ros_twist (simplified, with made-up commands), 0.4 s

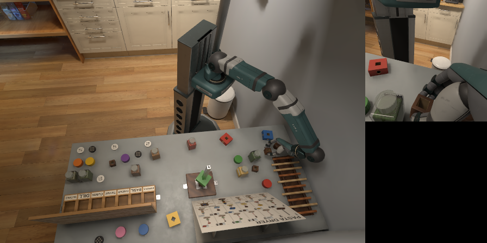R 543 -144 98, -35 -40 -84, -62 78 -12, 25, tips 15 26 124, 21 66 125, 4 66 125. Base. Camera 396 -795 1115, -29 42 -86, 79 61 3

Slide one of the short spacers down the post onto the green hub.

twist: {linear: {x: -0.022, y: 0.008, z: 0.068}, angular: {x: -0.42, y: -0.23, z: -0.47}}
gripper: {position: 0.010}
thumb: {thumb_x: 0.000, thumb_y: 0.000, thumb_z: 0.000}
index: {index_x: 0.000, index_y: 0.000, index_z: 0.000}
middle: {middle_x: 0.000, middle_y: 0.000, middle_z: 0.000}
cmd_vel: {linear: {x: 0.000, y: 0.000}, angular: {z: 0.000}}
